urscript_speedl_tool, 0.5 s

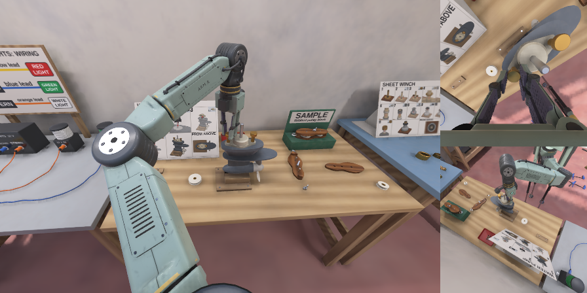R 32 320 513, 0 100 0, 82 0 -57, 23. Base. Head 2 37. Camera 1362, 0 60 80, 100 0 0

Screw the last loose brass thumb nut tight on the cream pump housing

speedl(in_tool([0.000, -0.001, -0.001, 0.00, 0.00, -1.52]), a=5)
rq_move(173)
set_base([0.000, 0.000, 0.000])
set_head([0.00, 0.00])
